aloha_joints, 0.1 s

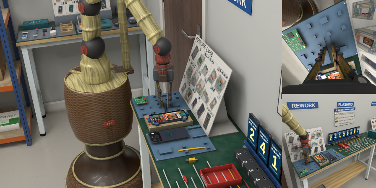R joints -27 4 28 106 0 41 56, 457 222 826, 0 0 -100, 47 88 0, 22. Torso joints 66. Base. Camera 2009 -394 1782, -84 27 -48, 34 94 -7
[-0.479, 0.069, 0.497, 1.848, -0.001, 0.722, 0.972, 0.17, 0.066, 0.000, 0.000, 0.000]

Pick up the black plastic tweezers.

[-0.479, 0.069, 0.497, 1.848, -0.002, 0.722, 0.972, 0.08, 0.066, 0.000, 0.000, 0.000]
